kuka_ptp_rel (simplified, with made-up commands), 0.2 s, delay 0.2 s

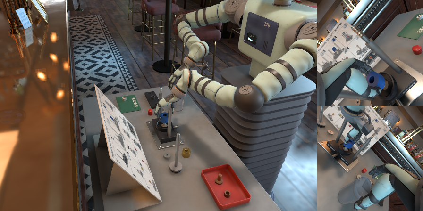R joints 47 58 -77 136 49 -100 124, 350 -162 142, 0 1 -100, 100 -1 0, 74, tips 13 -4 105, 20 82 105, 5 83 105. L joints 59 23 -75 90 51 -91 112, 480 -1 102, 0 0 -100, -100 0 0, 36, tips 12 -14 104, 20 -62 105, 5 -62 105. Torso joints 352. Base. Camera 783 818 750, -26 -78 -56, -95 31 1

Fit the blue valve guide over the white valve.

R: PTP_REL {A1 -0.71, A2 -0.62, A3 -0.47, A4 -1.25, A5 -1.56, A6 1.04, A7 -0.43}
R: GRIP(74.3)
L: PTP_REL {A1 -0.73, A2 -0.67, A3 -0.62, A4 -1.57, A5 -1.55, A6 1.66, A7 -0.39}
L: GRIP(20.6)
